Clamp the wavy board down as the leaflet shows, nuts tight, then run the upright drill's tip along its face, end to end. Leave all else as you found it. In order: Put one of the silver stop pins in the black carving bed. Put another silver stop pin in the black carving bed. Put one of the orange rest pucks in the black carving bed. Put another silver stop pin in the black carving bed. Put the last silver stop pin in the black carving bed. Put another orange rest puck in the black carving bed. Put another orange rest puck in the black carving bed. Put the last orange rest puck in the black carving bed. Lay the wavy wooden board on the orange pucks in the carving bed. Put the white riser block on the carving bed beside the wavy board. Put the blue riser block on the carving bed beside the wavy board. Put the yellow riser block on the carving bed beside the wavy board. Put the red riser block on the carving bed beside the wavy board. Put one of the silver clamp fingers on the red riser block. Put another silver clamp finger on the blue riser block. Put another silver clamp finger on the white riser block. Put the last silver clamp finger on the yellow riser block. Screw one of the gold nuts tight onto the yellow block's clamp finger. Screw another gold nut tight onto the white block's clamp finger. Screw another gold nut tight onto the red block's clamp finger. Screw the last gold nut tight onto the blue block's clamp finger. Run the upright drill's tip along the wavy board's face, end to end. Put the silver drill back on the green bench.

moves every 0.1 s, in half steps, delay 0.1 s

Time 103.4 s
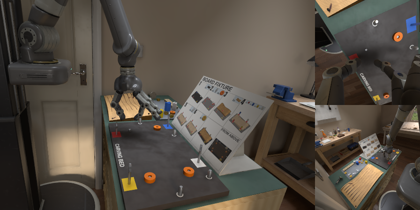C518 R476571439508600499599491489038t500468676i530625657m500530678r470625657e420419457

R458438574497500505500
R462470602497500507500
R481490616497500507500
R512500618495500507500
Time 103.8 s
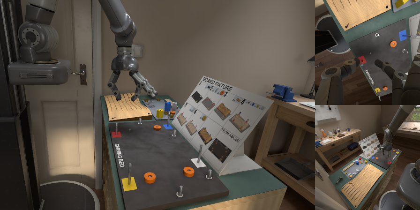C518 R469557453507600498599493489041t500466676i530625657m500531678r470625657e402412465

R539502617
R565502607497500505500
R581500595
R590500588500500502500
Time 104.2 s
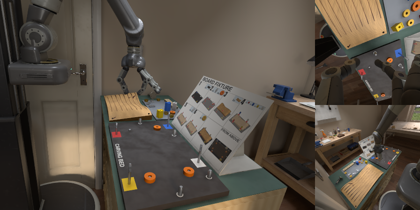C518 R476557478503600494599496489041t500466676i530625657m500531678r470625657e409414474

R594500580500500502500
R599500575498498502500
R603500573
R606500568500500500500
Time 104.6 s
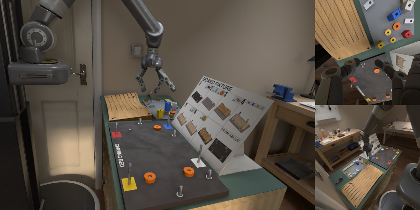C518 R497557496500600493599499489041t500466676i530625657m500531678r470625657e424424484

R605502564500500500500
R602514560
R593528554498500498500
R569550539
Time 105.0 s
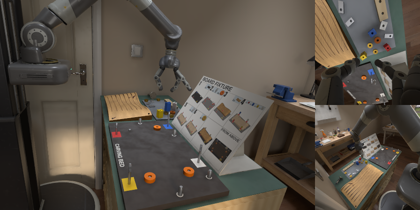C518 R517557509499600492599500489041t500466676i530625657m500531678r470625657e439438492

R542570524
R519584510502500498500
R506586501
R502578498
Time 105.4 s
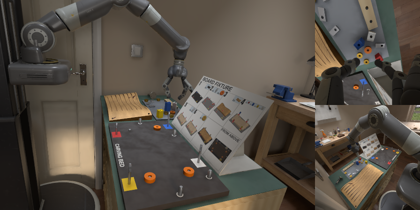C518 R530570517498600491599501489041t500466676i530625657m500531678r470625657e450454498

R500564498
R500536498
hold
R500498498
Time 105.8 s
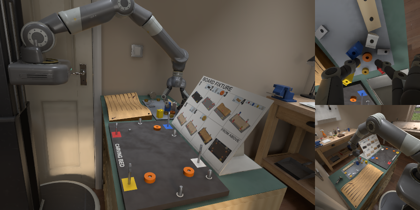C518 R531585517498600491599501489041t500466676i530625657m500531678r470625657e454461499

hold
hold
R500500500
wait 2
R500516500
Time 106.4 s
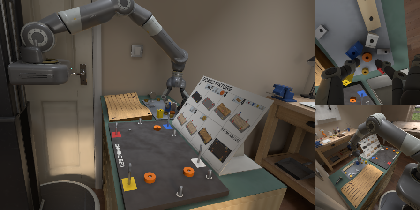C518 R531586517499600491599500489041t500466676i530625657m500531678r470625657e454461499

R500530500
R500532500
R500524500t500504500m500497500
R498514500t500505500m500496500
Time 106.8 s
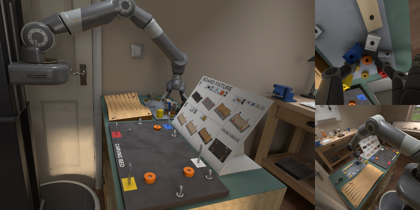C518 R531591517499600491599500489041t500466676i530625657m500531678r470625657e455464499

hold
Rt500505500m500496500
Rt500505500m500496500
Rt500505500
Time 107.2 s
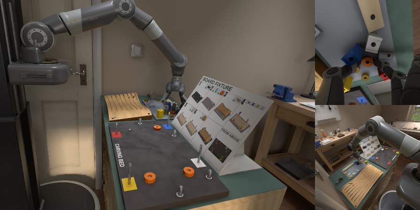C518 R530592517499600491599500489034t500469676i530625657m500527678r470625657e455465499

Rt500503499i500499501m500497499r500498502
Rt500504499i500495504m500495499r500493506
R502502498t500504499i500493506r500493506
R502486498i500493506r500492506
